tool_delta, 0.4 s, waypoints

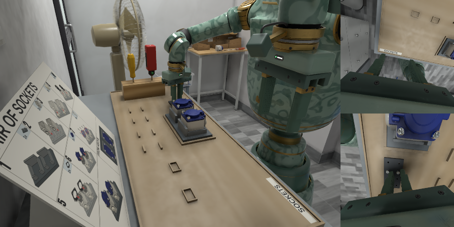R 21 346 826, 0 100 0, -80 0 -60, 17. L 191 185 357, 0 100 1, -31 -1 95, 62. Base. Camera 1236, -1 44 90, 100 2 0

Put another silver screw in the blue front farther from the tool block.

R500501516500500500500 L500500500
